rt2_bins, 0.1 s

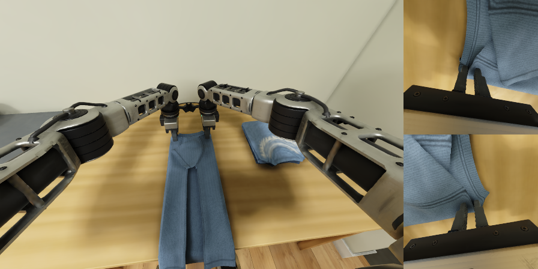R 578 -90 796, -3 0 -100, 100 -2 -3, 16. L 580 52 796, -2 0 -100, -100 1 2, 16. Base. Head -7 45. Camera 120 -10 1253, 71 -9 -70, -12 -99 0

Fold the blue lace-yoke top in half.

0 127 128 128 128 127 128 230 128 128 128 128 129 128 228 128 128 128 128 128
